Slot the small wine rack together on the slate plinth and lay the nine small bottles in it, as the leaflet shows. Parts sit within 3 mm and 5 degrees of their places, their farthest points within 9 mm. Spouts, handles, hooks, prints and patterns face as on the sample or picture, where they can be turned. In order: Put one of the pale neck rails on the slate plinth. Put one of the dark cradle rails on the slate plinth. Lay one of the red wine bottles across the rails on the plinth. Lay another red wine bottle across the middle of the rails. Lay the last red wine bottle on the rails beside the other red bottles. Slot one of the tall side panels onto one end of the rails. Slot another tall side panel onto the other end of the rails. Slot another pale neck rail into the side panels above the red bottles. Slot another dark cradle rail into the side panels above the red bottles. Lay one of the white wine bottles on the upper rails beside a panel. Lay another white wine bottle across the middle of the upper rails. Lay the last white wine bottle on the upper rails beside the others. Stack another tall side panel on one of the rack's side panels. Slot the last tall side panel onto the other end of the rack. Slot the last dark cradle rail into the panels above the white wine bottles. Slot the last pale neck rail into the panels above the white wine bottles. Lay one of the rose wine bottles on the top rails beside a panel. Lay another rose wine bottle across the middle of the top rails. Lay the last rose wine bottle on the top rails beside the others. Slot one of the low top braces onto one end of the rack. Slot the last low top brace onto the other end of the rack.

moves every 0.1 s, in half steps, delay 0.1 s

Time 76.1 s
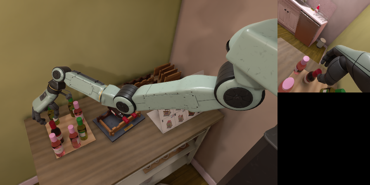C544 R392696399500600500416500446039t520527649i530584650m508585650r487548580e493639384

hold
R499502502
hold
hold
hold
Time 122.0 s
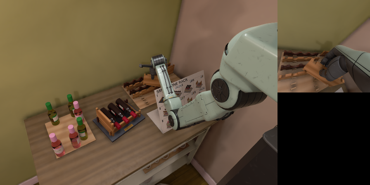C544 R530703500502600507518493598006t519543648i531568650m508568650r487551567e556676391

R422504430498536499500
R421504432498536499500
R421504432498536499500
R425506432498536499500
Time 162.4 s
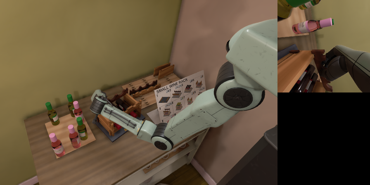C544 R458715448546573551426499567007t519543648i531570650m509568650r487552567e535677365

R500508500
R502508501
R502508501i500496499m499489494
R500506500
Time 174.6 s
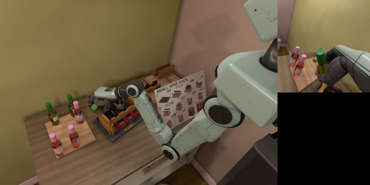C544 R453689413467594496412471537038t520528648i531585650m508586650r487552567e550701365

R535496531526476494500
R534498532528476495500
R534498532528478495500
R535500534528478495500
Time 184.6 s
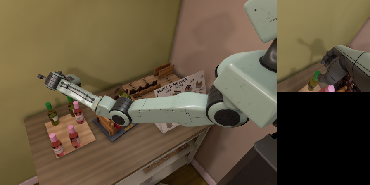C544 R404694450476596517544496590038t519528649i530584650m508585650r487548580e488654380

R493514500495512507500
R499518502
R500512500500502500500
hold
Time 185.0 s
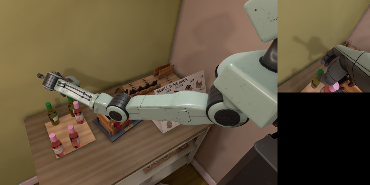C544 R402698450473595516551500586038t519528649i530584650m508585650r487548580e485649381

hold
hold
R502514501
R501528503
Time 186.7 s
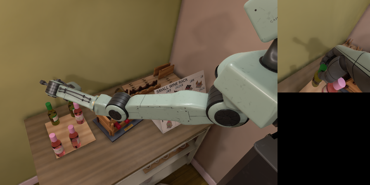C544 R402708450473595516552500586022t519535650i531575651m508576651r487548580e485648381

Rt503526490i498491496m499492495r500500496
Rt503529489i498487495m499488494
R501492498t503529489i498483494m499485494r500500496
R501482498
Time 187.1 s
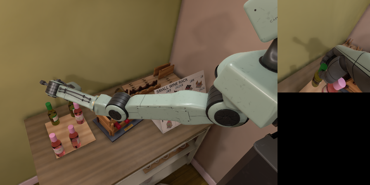C544 R402708450474595516552500586019t520539647i530577649m508577649r487548576e485648381

R500474500r500500497
R500474500i498484495r500501497
R500480500
R500488500r500501497
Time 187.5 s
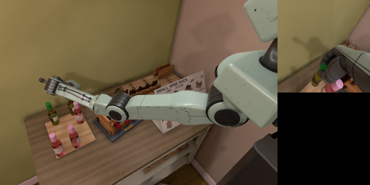C544 R402704450473595516552500586019t519538648i531576649m507576649r487549572e485648381

hold
Rr500501497
hold
hold
R507498507500494500500r500502499
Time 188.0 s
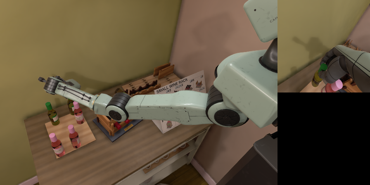C544 R402703450474595516552500586019t519538648i531576649m507576649r487550568e485648381

R515498517500488500500
R524498529500480500500
R532496539500470500500
R539498546500466500500
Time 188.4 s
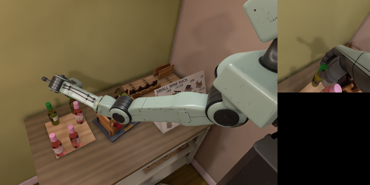C544 R405703453472595514544500590019t519538648i531576649m507576649r487552567e490655382

R539496549500464500500
R538496550499464502500
R538498550501464503500
R539498549502464501500
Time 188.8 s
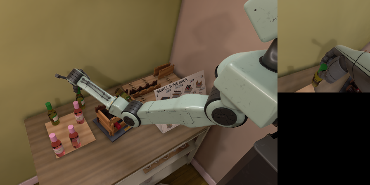C544 R413703464470595505517500598019t519538648i531576649m507576649r487552567e502667388

R539496549500464500500
R538496550500464500500
R538498550502464501500
R538498550500464500500
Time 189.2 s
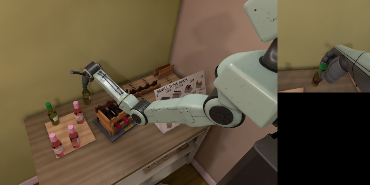C544 R421703474470595496489500599019t519538648i531576649m507576649r487552567e511671395

R539498549499464502500
R536498546499466502500
R531498540500470500500
R523504530502478501500
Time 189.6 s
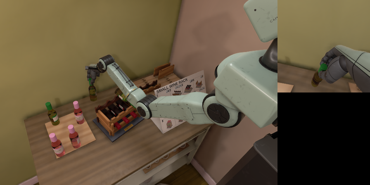C544 R430704485472595488462501593019t519538648i531576649m507576649r487552567e518670404

R515514517502488501500
R507520507500494500500
R502524501i497484495m501486495
R500520500
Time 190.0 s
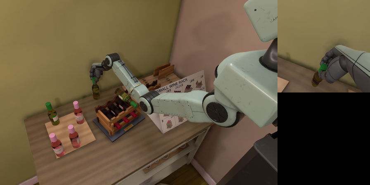C544 R433707490473595485451500587019t519538648i531576649m507576649r487552567e521668408

R499514497t502522492i498487496m500489496
Rt501508498i499496498m499496498
R501500498t500499500i500500499m499500500
Ri500501500m499501500
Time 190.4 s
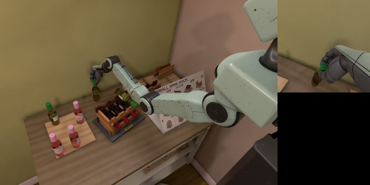C544 R433710489473595485451500587019t519537648i531576650m508576649r487552567e521669408

Ri500501500
Rt500500499i500501500m500501499
Rt500498500i500503500m500503499
Rt500492500i500507500m500508500r500498503
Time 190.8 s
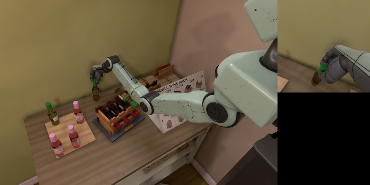C544 R433710489473595485451500587023t519535648i531578650m507578649r487552567e521669408

Rr500497507
Rm501504501r500497508
Rr500498508
Rr500499506
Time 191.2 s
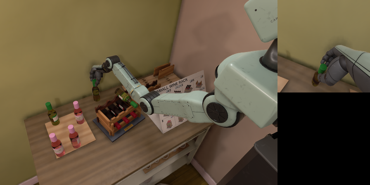C544 R433710489473595485451500587038t519528648i531585650m507585649r487549573e521669408

Rt500500501
hold
hold
R502488501500502500500t501498500i500502500m500502500
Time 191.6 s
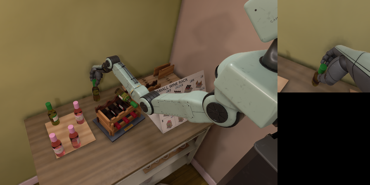C544 R433710489473595485451500587038t519528649i531585650m508585650r487548579e521669408

R502478501501506503500t501494500i500506500m500506500
R506482502502516504500t500491500i500509500m500509500
R512496501501524506500t500491500i500508500m500509500
R514502500500530507500
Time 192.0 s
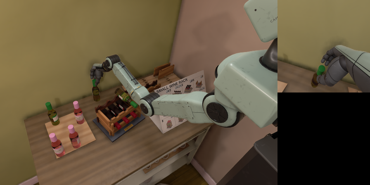C544 R434707490470595488459498591052t519521649i531592650m508592650r487548579e522670407

R516502501502534508500
R517504500503534507500
R517508497502534508500
R515508496502534508500
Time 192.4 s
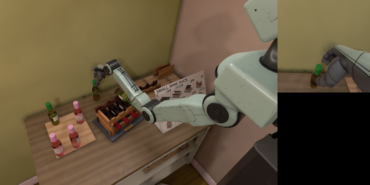C544 R437708490462592498484496599059t519517649i531595650m508596650r487548579e524676401

R513508495502534508500
R511510491502534508500
R511510488502532508500
R510510485503532509500
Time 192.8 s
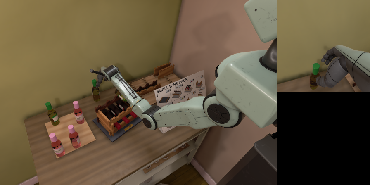C544 R440710489456589510511494599060t519517649i531595650m508596650r487548579e525681395

R510510482503534509500
R507512478503534509500
R503512478503534509500
R501514477502532511500
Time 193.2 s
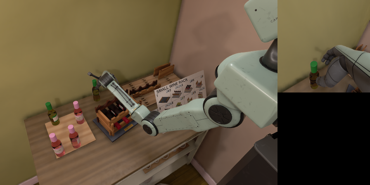C544 R442712486454585524537494593060t519517649i531595650m508596650r487548579e525684388

R501512474502532511500
R501512474503534509500
R500512476505532511500
R499514477504532512500
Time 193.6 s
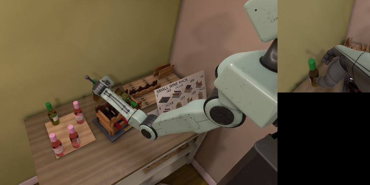C544 R442714481455580538560496580060t519517649i531595650m508596650r487548579e522685383

R500516478504532512500
R498512484505526511500
R500512490503520507500
R494514501501512506500
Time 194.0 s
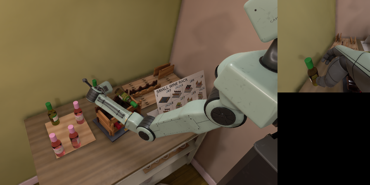C544 R442717477457575551576499565060t519517649i531595650m508596650r487548579e519684380

R492516509
R494510508
hold
hold
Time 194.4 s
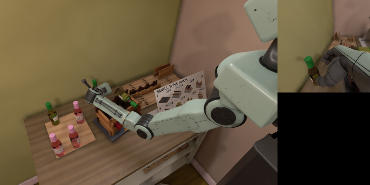C544 R441720478458574552578500562060t519517649i531595650m508596650r487548579e516682381

hold
hold
R494510508
R486520517
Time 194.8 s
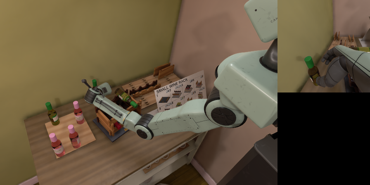C544 R441720478458574552578500563060t519517649i531595650m508596650r487548579e516682381

R483526522
R483530522
R483530522
R483530522
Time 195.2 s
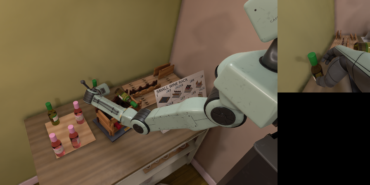C544 R437726483458574552578500563060t519517649i531595650m508596650r487548579e512677385

R485528519
R487522515498500499500
R490514510
R494508505
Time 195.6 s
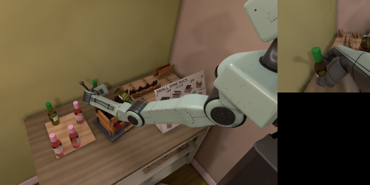C544 R434732488458574552578500562060t519517649i531595650m508596650r487548579e506669390

hold
hold
Rt500504500i500499500m500498500
Rt500507500i500495500m500495500
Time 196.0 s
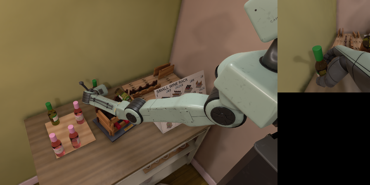C544 R433732488458574552578500563060t519517649i531595650m508596650r487548579e504666392

Rt500510500i500492500m500491500
Rt500511500i500489500m500490500
Rt500511500i500489500m500489500
Rt500503499i499499500m500499499
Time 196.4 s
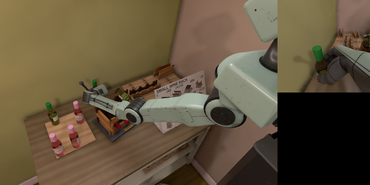C544 R433732488458575552578500562042t519526649i531587650m508587650r487548579e504666392

Rt501517495i498494498m500495497r500501497
Rt503530491i498488497m499489495r500500496
R500498500t503532490i498484496m499486495
R500490500t504532490i498482496m499484495r500500497
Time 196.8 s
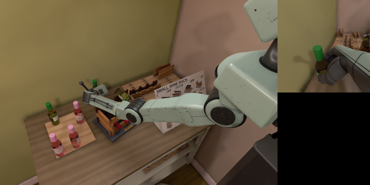C544 R433732488458575552578500563039t519529648i531587650m508586649r487549576e504666392

R500480500i498481496m500483495r500500497
R500468500r500500497
R501462498m500484495r500501497
R500466500t504533490i498483496r500501497
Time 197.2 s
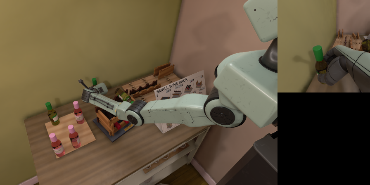C544 R433728488458575552578500562039t519528648i531586650m508585649r487548573e505668391

R500476500
R500488500m500485495r500501497
hold
hold
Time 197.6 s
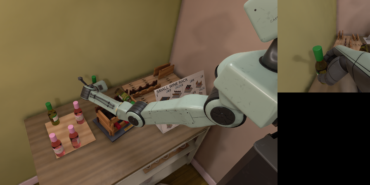C544 R433724488458575552578500563039t519528648i530586650m508585649r487550569e506670390

R503488499501496498500r500502499
R504480498502492494500
R505478496505486486500
R505478493505480482500
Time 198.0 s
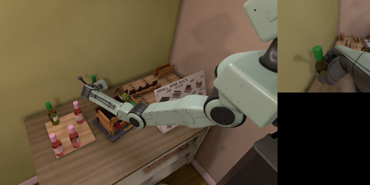C544 R434721488459576551575497566039t519528648i530586650m508585649r487552568e508672389

R508480488506478477500
R510478490507476476500
R511480488507474476500
R512478486506474477500
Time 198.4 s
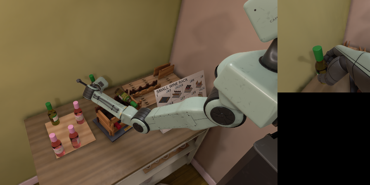C544 R435717485464581547560481578039t519528648i530586650m508585649r487552568e512677386

R511478483506474477500
R510480485507474476500
R513482485507474476500
R513480485507474476500
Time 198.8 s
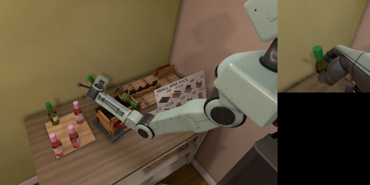C544 R438713482471585544538468587039t519528648i530586650m508585649r487552568e518683382

R514478483507474476500
R512480482507474476500
R512482482509474477500
R512480482509474477500
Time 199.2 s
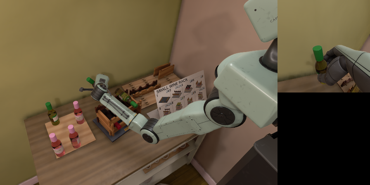C544 R441709478479588543513459590039t519528648i530586650m508585649r487552568e524688379

R512482482507476476500
R514482483507476476500
R512484482509474477500
R512482482509474477500
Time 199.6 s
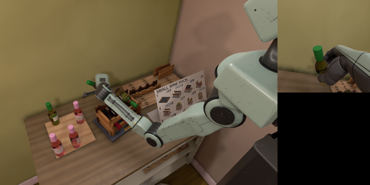C544 R444706474487588545487454588039t519528648i530586650m508585649r487552568e529691376

R514484480509474477500
R511484481509474477500
R511486481509474477500
R512484482509474477500
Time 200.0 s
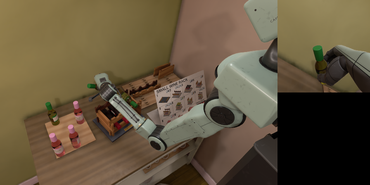C544 R447703470493587549461453579039t519528649i530586650m508585649r487552568e534694374

R512488482509474477500
R512488482509474477500
R512488482509474477500
R512490482509474477500
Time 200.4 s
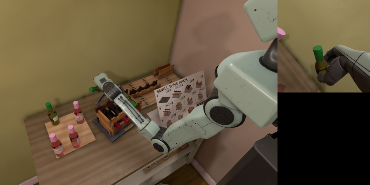C544 R450700466499584554437457565039t520528649i530586650m508585649r487552568e537696372

R515492481510474478500
R515492481510474478500
R515492481510474478500
R517490482509474480500
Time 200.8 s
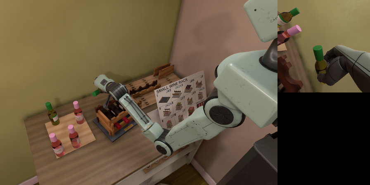C544 R453698462501580560419466547039t520528649i531586650m508585649r487552568e541698370

R518492481509474480500
R518494481510474478500
R518496481510472478500
R520496482510472478500
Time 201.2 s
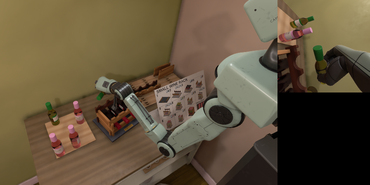C544 R457697459501574567406477527039t520528649i531586650m508585649r487552568e545699368

R521496483510474478500
R521496483510474478500
R520496482510474478500
R521498483512474479500
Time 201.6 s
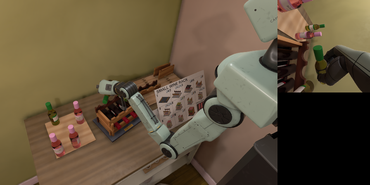C544 R461696455498569573400493505039t520528649i531586650m508585649r487552568e548700367

R521498483512472479500
R521500483509472480500
R523498484509474480500
R523500484512474479500
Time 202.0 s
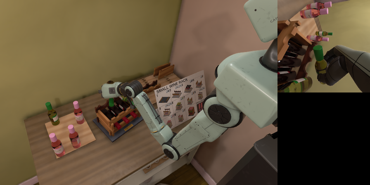C544 R466696451492563577402509483039t520528649i531586650m508585649r487552568e551701366

R520500485512472479500
R522502486511472481500
R522502486511474481500
R521504487511474481500
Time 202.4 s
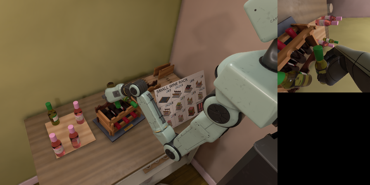C544 R470696448484557581411526464039t520528649i531586650m508585649r487552568e553701366

R518504488511472481500
R517506490511472481500
R516506491511474481500t501533490m499486496
R514508493508478484500
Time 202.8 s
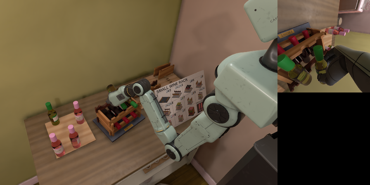C544 R474697446475553581425543449039t520528649i531586650m508585649r487552568e554701365

R508518496505486489500
R504530498503492492500
R501530498i499482495
R501526498
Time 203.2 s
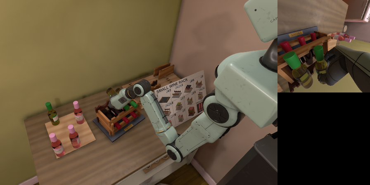C544 R475703445471552580435550443038t519528648i531587650m508586650r487552568e556702365

R501514498
hold
hold
R502508501498498499500
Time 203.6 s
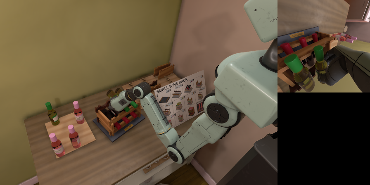C544 R475705445471552580435550444038t519528648i532586650m508586650r487552568e557702363

R502516501497494498500
R500518500
R500516500
R501512498
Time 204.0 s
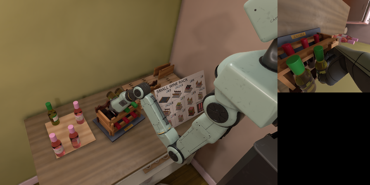C544 R475709445469554578437550441038t519528648i532586650m508586650r487552568e557702363

R501508498
R501506498t503532490m499485495
R500504500
R500502500
